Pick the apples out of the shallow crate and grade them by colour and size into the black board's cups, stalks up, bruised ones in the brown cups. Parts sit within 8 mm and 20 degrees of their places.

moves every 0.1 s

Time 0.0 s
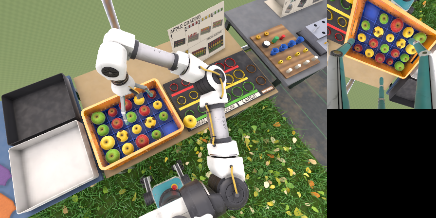C569 R461666322500600500408500461175t500404700i583548700m417548700e541631328

R500499499
hold
R499500499
Re501500499
hold
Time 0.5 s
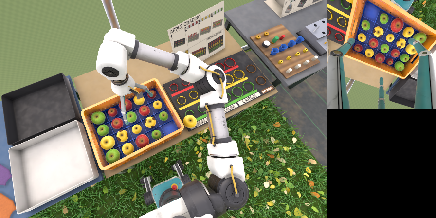C569 R461666323500600500408500461175t500404700i583548700m417548700e541631329

Re503497498
R500500498e504497498
Re504495497
Re504495496
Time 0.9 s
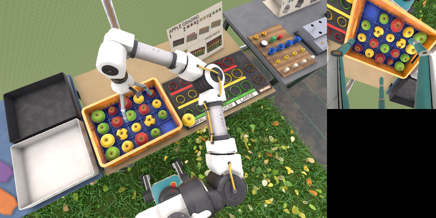C569 R459669326500600500408500461175t500404700i583548700m417548700e540633331

Re505494496
Re505493496
Re505492495
R499500499e505492495
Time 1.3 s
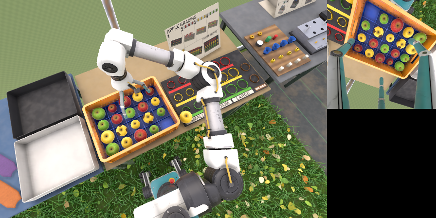C569 R456676333500600500408500461175t500404700i583548700m417548700e538636336

Re506490494
Re506490494
Re506489494
Re506489494
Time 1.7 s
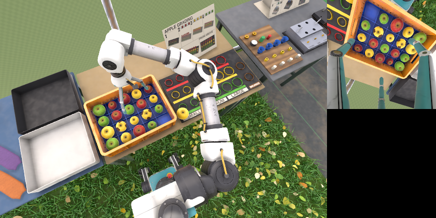C569 R452684342500600500408500461175t500404700i583548700m417548700e536640343

Re506488494
Re506487494
Re505488494
Re505487494
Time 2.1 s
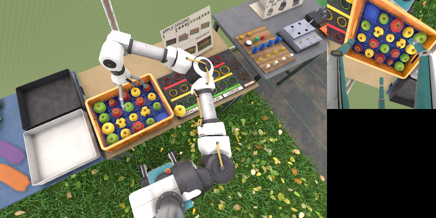C569 R449693350500600500408500461175t500404700i583548700m417548700e534644349

Re505486494
Re505486494
Re505486495
Re504487495
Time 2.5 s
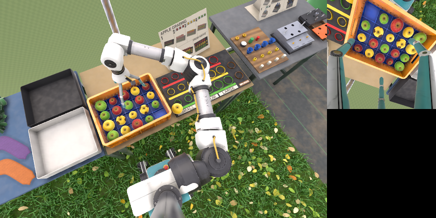C569 R446703357500600500408500461175t500404700i583548700m417548700e533649354

Re504487496
Re504488496
Re503488496
Re503487496
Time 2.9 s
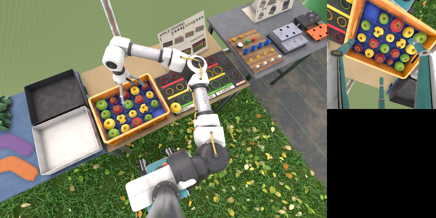C569 R444712362500600500408500461175t500404700i583548700m417548700e531653357

Re503486496
Re503485496
R500499499e503486497
Re503488497
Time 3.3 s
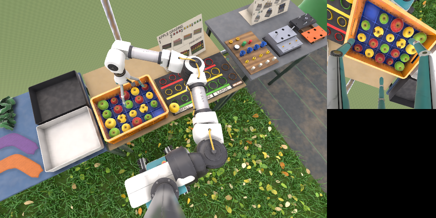C569 R442721366500600500408500461175t500404700i583548700m417548700e530657360

Re502488497
Re502487497
Re502486497
Re501486497
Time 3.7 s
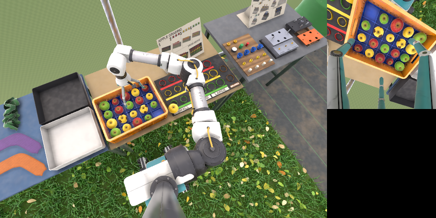C569 R441731368500600500408500461175t500404700i583548700m417548700e530662361

Re501487498
Re501489498
R499498498e501491498
Re501492498
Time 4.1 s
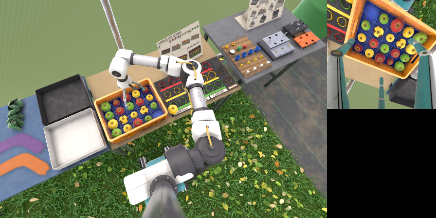C569 R441739369500600500408500461175t500404700i583548700m417548700e529666361

hold
Re501493499
Re501493499
hold
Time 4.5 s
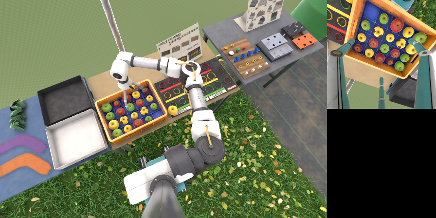C569 R441744369500600500408500461175t500404700i583548700m417548700e529668361

R500498498e501496499
Re501498499
hold
hold
